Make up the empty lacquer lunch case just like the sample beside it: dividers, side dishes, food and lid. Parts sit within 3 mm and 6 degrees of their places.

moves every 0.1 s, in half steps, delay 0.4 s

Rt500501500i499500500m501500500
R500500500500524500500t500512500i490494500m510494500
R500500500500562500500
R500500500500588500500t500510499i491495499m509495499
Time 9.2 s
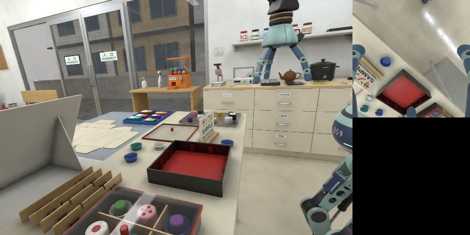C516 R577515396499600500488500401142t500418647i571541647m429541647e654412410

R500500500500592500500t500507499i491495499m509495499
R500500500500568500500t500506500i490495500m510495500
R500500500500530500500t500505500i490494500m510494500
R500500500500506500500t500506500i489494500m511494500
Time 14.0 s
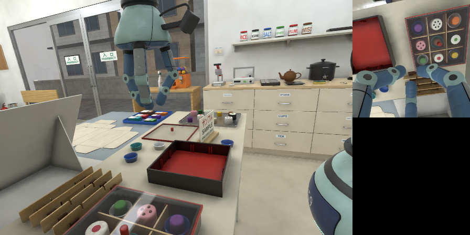C516 R485515332499600500411500455020t500482646i516509646m484509646e562412326

hold
hold
hold
R480518504500510500500
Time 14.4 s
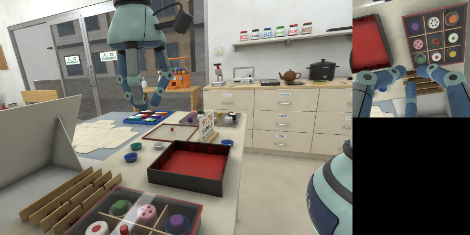C516 R484515331499600500411500455020t500482646i516509646m484509646e561412325

R461536511500522500500
R444550517500530500500
R436556519500536500500
R434560518500538500500
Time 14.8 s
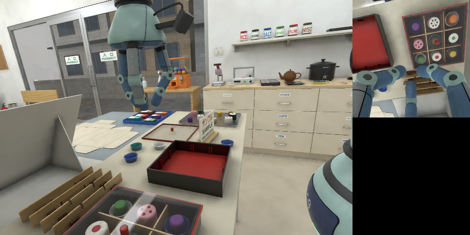C516 R483515332499600500410499456020t500482646i516509646m484509646e561412325

R432562518500538500500
R432562520500538502500
R432562520502538502500
R432560518502536502500
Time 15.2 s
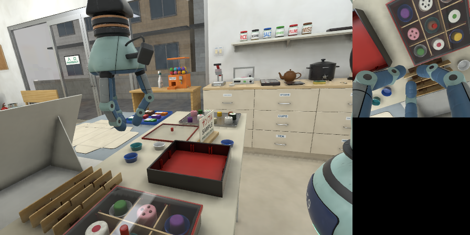C516 R469528336500600500402500482020t500482646i516509646m484509646e543421327

R434560518500536502500
R440566517500538502500
R451570514500536502500
R467568509500528502500
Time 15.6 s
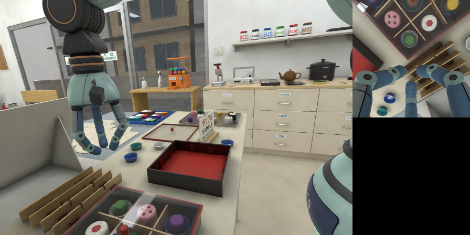C516 R456540339501600500400501507020t500482646i516509646m484509646e530429329

R484558505500518502500
R494532501502510502500
R500510500
R500500500500500500500
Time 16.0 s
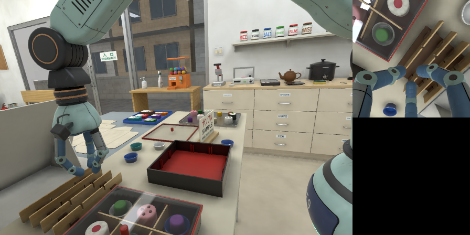C516 R444555343501600500406501534020t500482646i516509646m484509646e517443332

hold
R500500500
R500502500
R502516498
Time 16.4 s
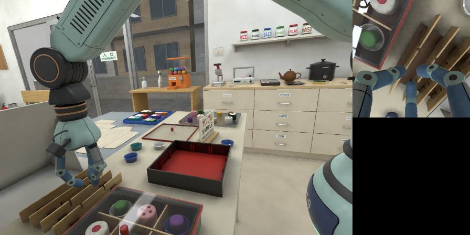C516 R443561343500600500408500539020t500482646i516509646m484509646e513448333

R502530498500502500500
R502540498
R500544498
R500538500
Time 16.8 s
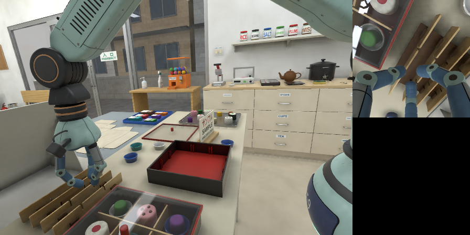C516 R443561343500600500408500539020t500482646i516509646m484509646e513448333

R500524500
R500512500
R500504500
hold
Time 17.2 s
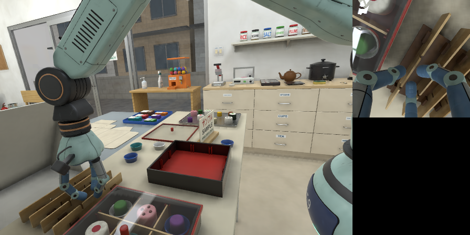C516 R443570343501600500408501540020t500482646i516509646m484509646e510453333

hold
Rt500504500i496498500m504498500
hold
R502498500t500504500i496498500m504498500
Rt500504500i496497500m505497500
Rt500504500i496497500
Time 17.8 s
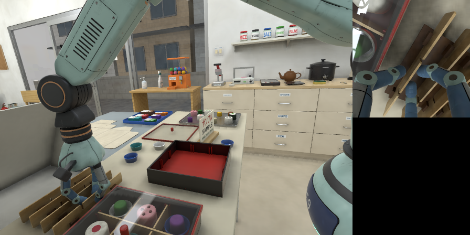C516 R443573343500600500408500540020t500482646i516509646m484509646e509455333

Rt500504500i495497500m505497500
Rt500499500i497499500m505497500
Rt500499500i500500499m505497500
Rt500506498i493496496m507496496
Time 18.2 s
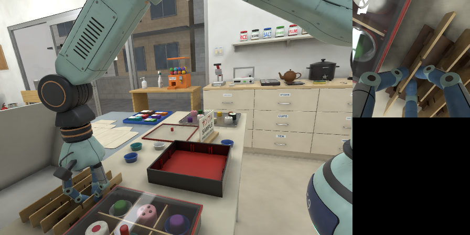C516 R443572343500600500408500540010t500487646i512507647m489507647e509454333

Rt500516492i482489488m517490487
Rt500523486i473484479m525485477
Rt500524484i473484476m527484475
Ri473484477
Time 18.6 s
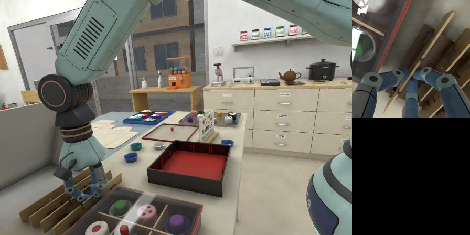C516 R443572343500600500408500540005t500487647i508505647m493505648e509454333

Rt500523485
hold
hold
hold
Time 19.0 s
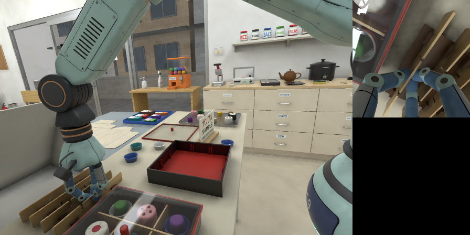C516 R443572343500600500408500540000t500491646i506504645m495504646e509454333

hold
R500498500
R500484500
R502464500
R510440503
R521428508
R550440522498500500500
R577462535
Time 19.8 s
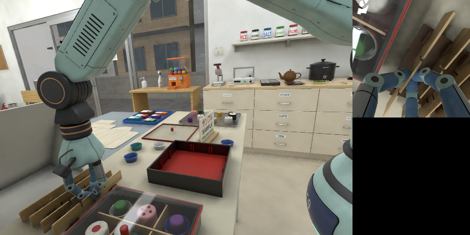C516 R443570343500600500408500540000t500491646i505504645m495504646e510453333

R593482540498500500500
R597494542498500500500
R595500542498500500500
R599500543498500500500
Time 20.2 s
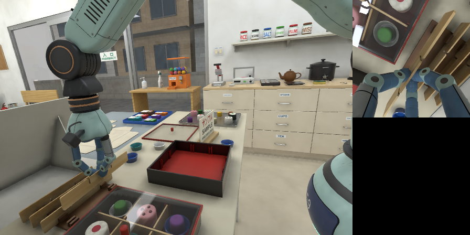C516 R451557346499600499408500540000t500491646i505504645m495504646e518443334

R601500543
R599500543496500498500
R599500543
R599500543498498500500
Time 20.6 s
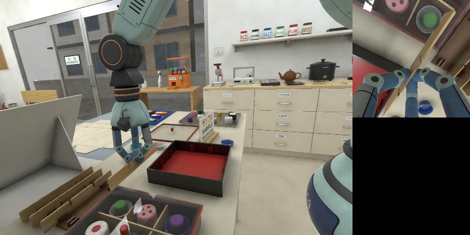C516 R472555356499600498408500540000t500491646i505504645m495504646e530432338

R597500542498498500500
R593500540
R577500535
R556500523
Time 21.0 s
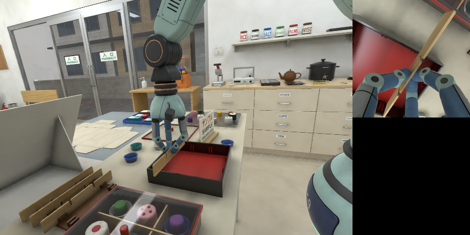C516 R494555365498600496408500540000t500491646i505504645m495504646e540425342

R529500513500500498500
hold
hold
hold
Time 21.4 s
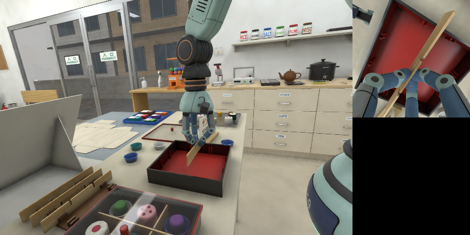C516 R512555373498600495408500539000t500491646i505504645m495504646e550421345

R500508502498500500500
R499516506496498500500
R500524504
R500526502
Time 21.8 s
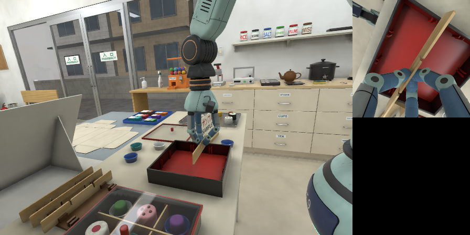C516 R515555374499600495408501539000t500491646i505504645m495504646e551420346

R500526500
R500522500
R502514502
R501506506
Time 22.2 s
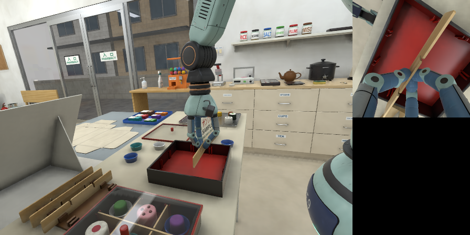C516 R515559375499600493408502538000t500491646i505504645m495504646e549422348

R502506504504500498500
R500508500506500499500
R500508498506500499500
R500510500506500497500
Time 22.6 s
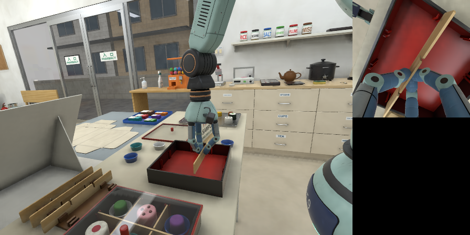C516 R515563375499600493408502538000t500491646i505504645m495504646e546425351

R500512500
R500514500
R500518500
R500524500
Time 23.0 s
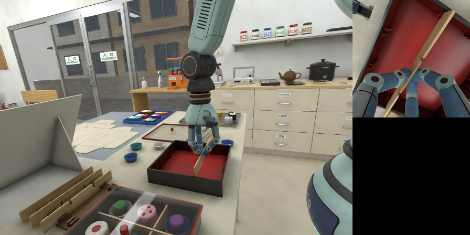C516 R515565375500600497408502538000t500491646i506504645m496504646e545425350

R500524500
R500522502
R500518500
R500510500
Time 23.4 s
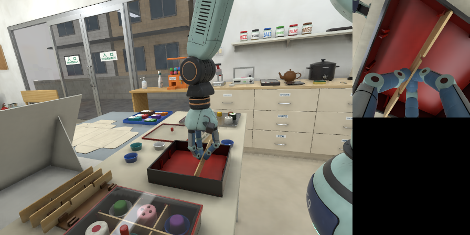C516 R515569375501600498408502538000t500491646i506504645m496504645e542427351

R500504500
hold
hold
R498502500t500512494i485491490m514491490
